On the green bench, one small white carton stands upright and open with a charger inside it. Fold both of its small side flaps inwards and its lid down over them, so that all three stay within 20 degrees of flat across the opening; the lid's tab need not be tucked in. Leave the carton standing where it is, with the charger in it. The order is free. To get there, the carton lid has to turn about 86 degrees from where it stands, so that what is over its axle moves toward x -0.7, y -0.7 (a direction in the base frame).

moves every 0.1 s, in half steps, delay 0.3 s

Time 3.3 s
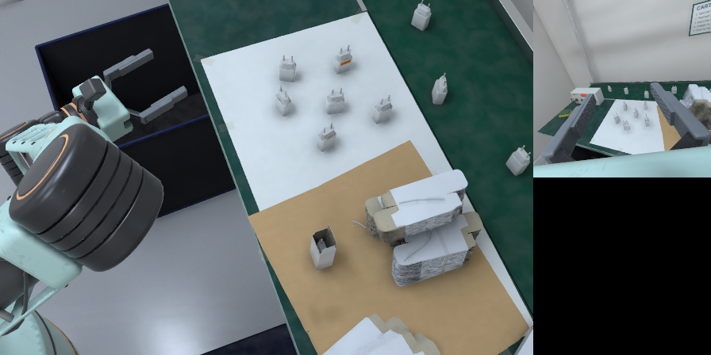C563 R462706405577507563563500422080e459635319

hold
R509512494498502502500
R526532485497504505500
R550560472494508509500
R568584460490512514500
R580598452489516516500
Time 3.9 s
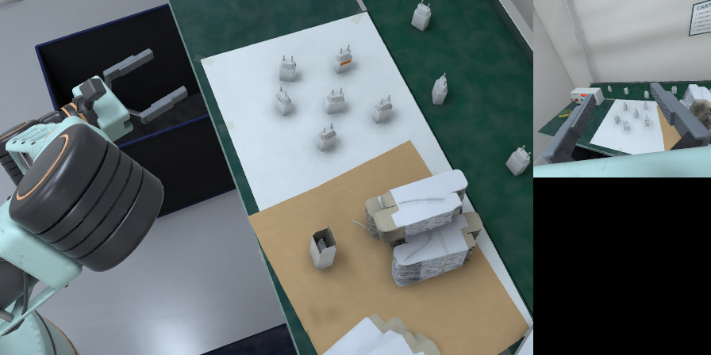C563 R462706405577507563563500422080e459635319

R584606449487516519500
R585608447487516519500
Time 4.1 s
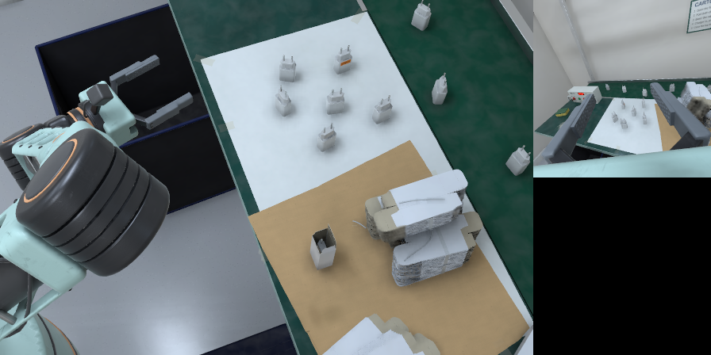C563 R465710404578509561562500421080e461637318

R585610447487516519500
R584608449487516517500e537552470
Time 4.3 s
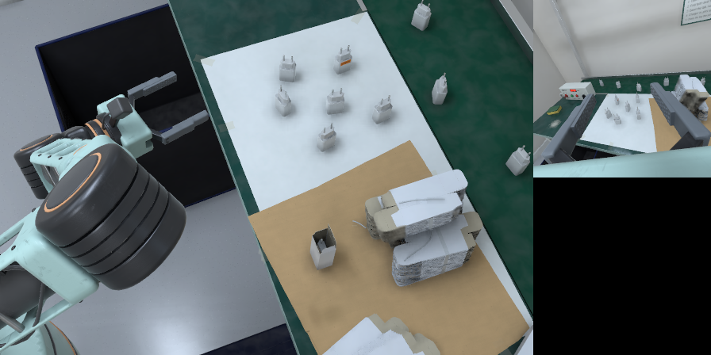C563 R471718400580515558559500419080e465641316

R582610452487514517500e533552471
R582610452487512517500e531550470
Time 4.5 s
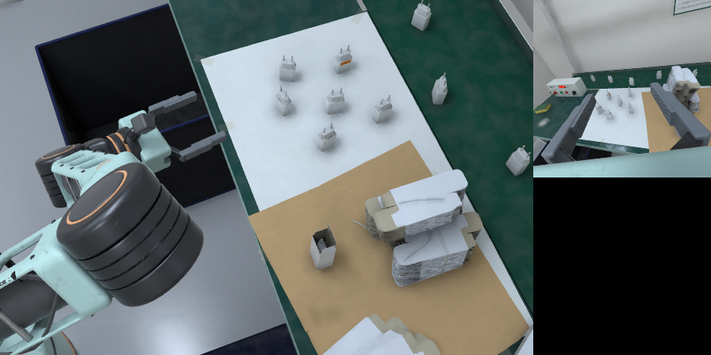C563 R478727396582521554555500416080e469646313

R582610452487512517500e531554470
R582610450487512519500e528554468
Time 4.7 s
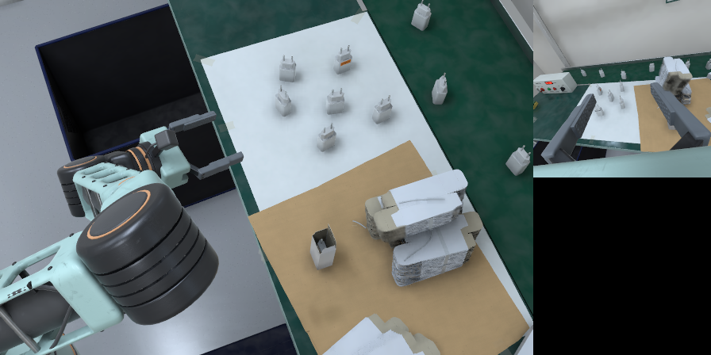C563 R483733393583525550552500414080e472650310

R580610452489512518500e527556470
R580610450492512520500
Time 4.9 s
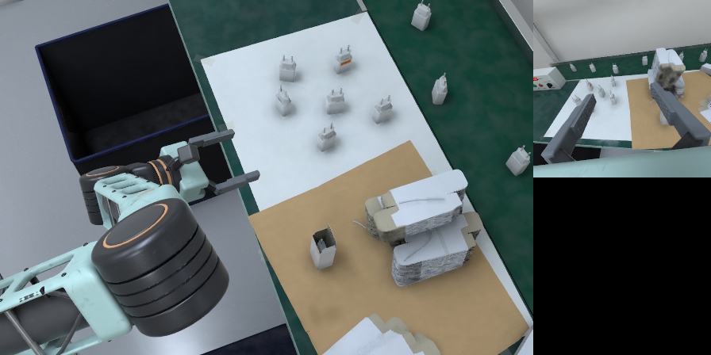C563 R492745388583532545548499412080e475655308

R580608448492512520500
R578606448494512522500
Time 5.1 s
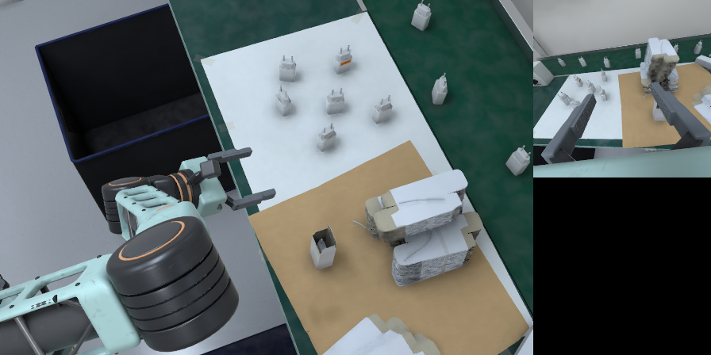C563 R499753384583538541545498411080e477659305

R574598451494512520500
R565586457495510517500
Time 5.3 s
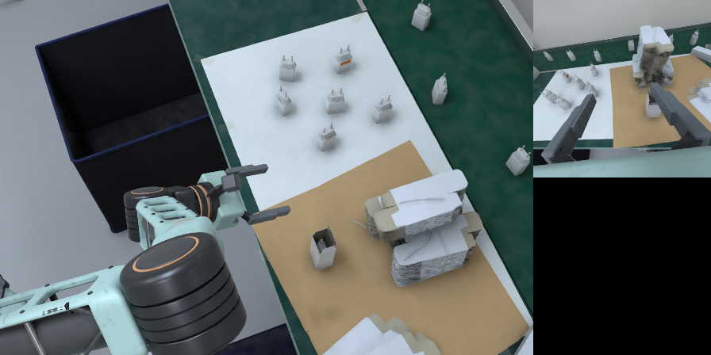C563 R505762380582543537542498409080e479664303

R556570463496508513500
R541552472498506511500
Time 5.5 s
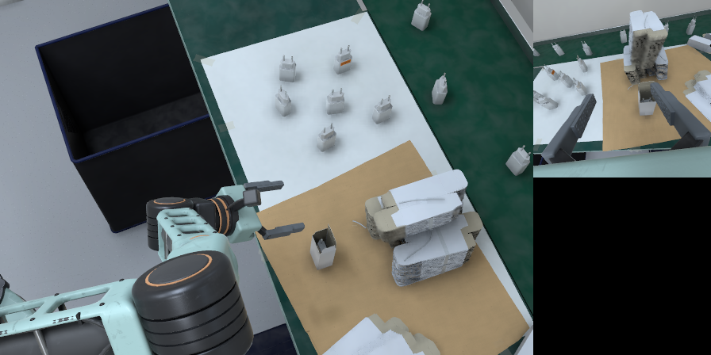C563 R510769377581547534539498408080e481668300

R527532481
R514518489
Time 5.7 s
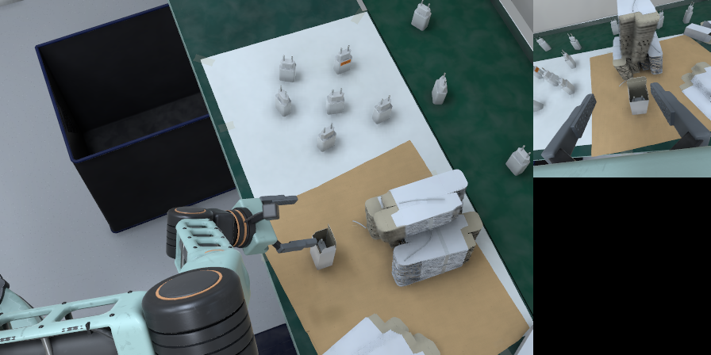C563 R518779372579553530536499407080e483673297

hold
hold
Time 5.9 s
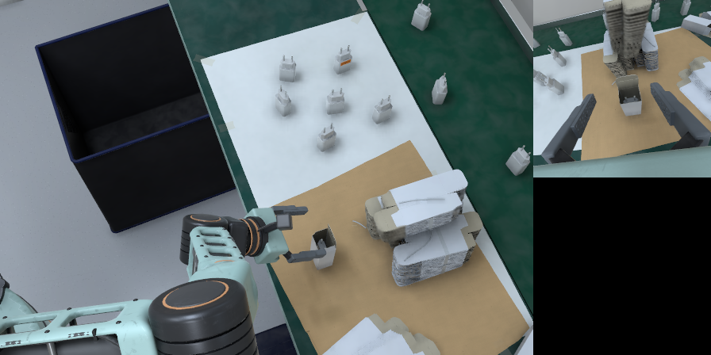C563 R522784369578556528534500406080e483676296

hold
hold
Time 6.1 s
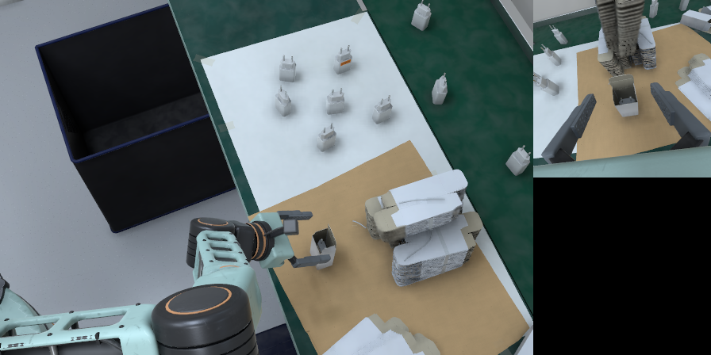C563 R523786368577557527533500406080e484677295

hold
R500498500
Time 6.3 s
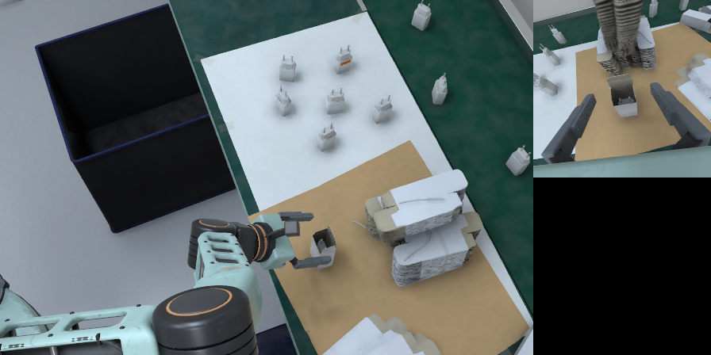C563 R523787368577557527533500406080e484677295

hold
hold
R500498500
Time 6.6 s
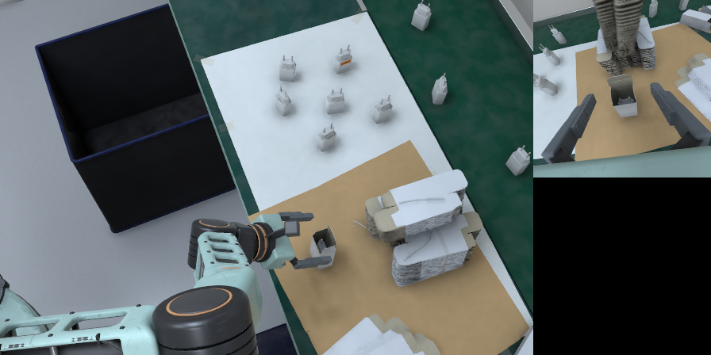C563 R523787368577557527533500406080e484677295

hold
hold
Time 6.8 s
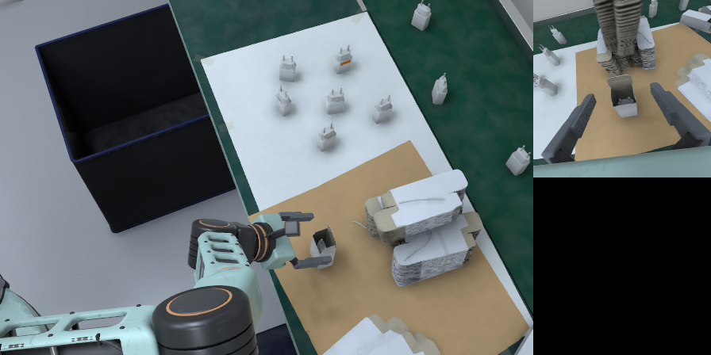C563 R524786368578557527533500406080e484677295

hold
R509512504500500500480
R518524509e503518516
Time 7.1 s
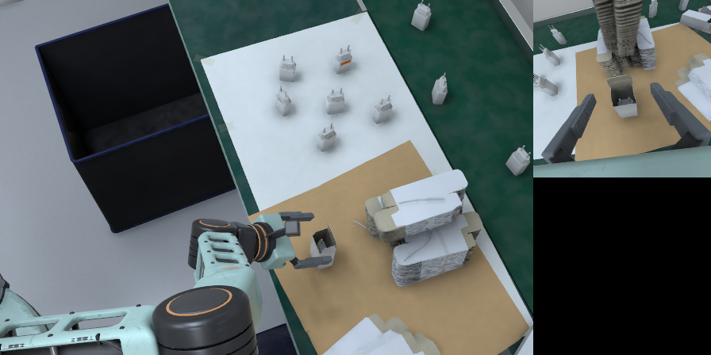C563 R524786368578557527533500406080e484677295

R529536513e505526515
R529538515
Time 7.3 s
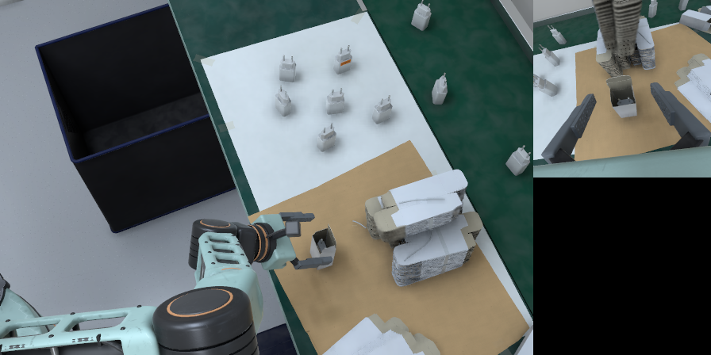C563 R524786368577557527533500406080e484677294

R521528514
R516520509
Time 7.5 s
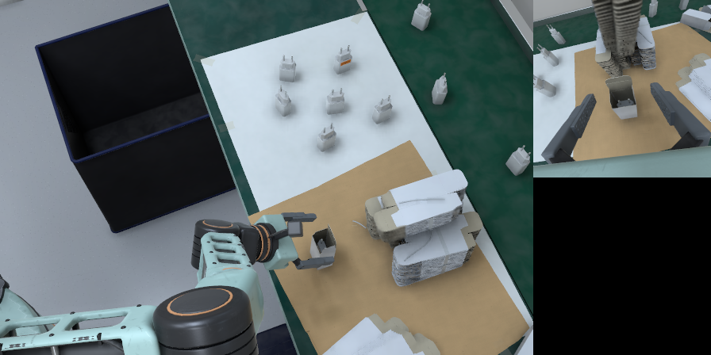C563 R526789368578557527533500406080e484678295

hold
hold
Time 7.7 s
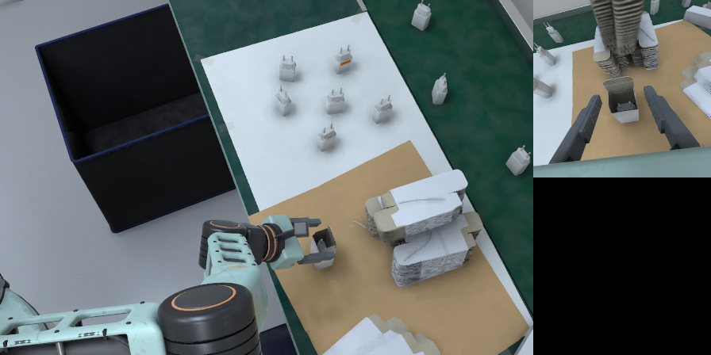C563 R528792370577557527533500406060e484681297

R502500498
R502500498500500500465
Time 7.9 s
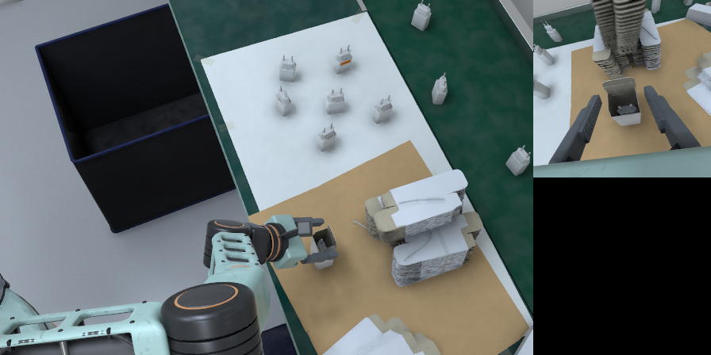C563 R529793370577557527533500406060e485683298

hold
hold
hold
